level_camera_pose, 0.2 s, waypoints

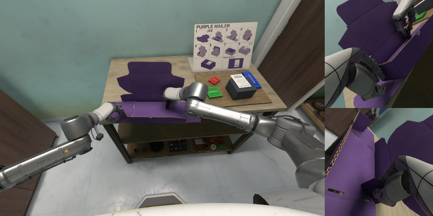R 37 615 513, -3 93 35, -93 -16 34, 0, tips 18 45 132, 18 57 135, 7 49 68, -11 47 60. L -225 608 414, 18 92 34, -45 39 -80, 10, tips 17 -38 133, 25 -64 134, 7 -66 135, -12 -67 132. Base. Head -5 52. Camera 1476, 0 79 61, 100 0 0
R509654378497593535407484534000t500500500i500500500m500500500r500500500 L444652354518592534455539420010t500500500i500500500m500500500r500500500 B500500500 E500500

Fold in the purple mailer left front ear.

R509657377497594535407484534000t502526487i507467482r500501500 L451653360530592525429539441016t499503501i500498501m500498500 E502500
